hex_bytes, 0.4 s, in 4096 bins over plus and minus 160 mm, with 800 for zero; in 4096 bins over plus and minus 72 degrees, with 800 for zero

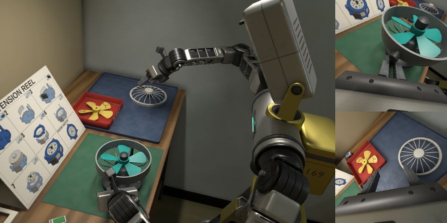R -12 653 1185, -54 78 32, 65 15 74, 66. L -79 753 646, -25 57 78, 95 0 31, 12. Base. Camera 1670, 7 56 83, 99 -12 0

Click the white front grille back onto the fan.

9BDBD19D88B789F678653800800800800800800FFF800800800
